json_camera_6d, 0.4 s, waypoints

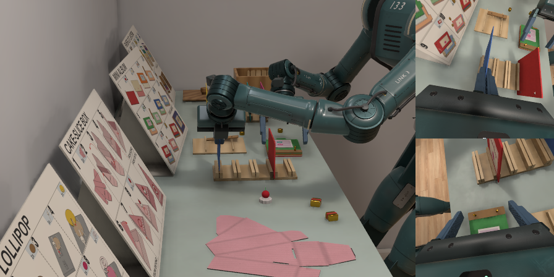R 210 2 1890, 0 92 -39, -100 0 1, 101. L 29 0 1694, -2 48 87, 100 0 3, 1. Base. Camera 597, -2 -96 -29
{"right": {"position": [0.210, 0.002, 1.890], "rotation": [-0.010, -0.391, -0.920, -1.000, 0.000, 0.011], "gripper": 0.101}, "left": {"position": [0.029, 0.000, 1.694], "rotation": [-0.013, -0.875, 0.485, 1.000, 0.000, 0.026], "gripper": 0.001}, "base": [0.000, 0.000, 0.000]}

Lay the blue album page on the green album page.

{"right": {"position": [0.201, -0.057, 1.876], "rotation": [0.161, -0.404, -0.900, -0.981, -0.165, -0.102], "gripper": 0.110}, "left": {"position": [0.032, -0.088, 1.676], "rotation": [-0.054, -0.878, 0.475, 0.999, -0.050, 0.021], "gripper": 0.000}, "base": [0.000, 0.000, 0.000]}
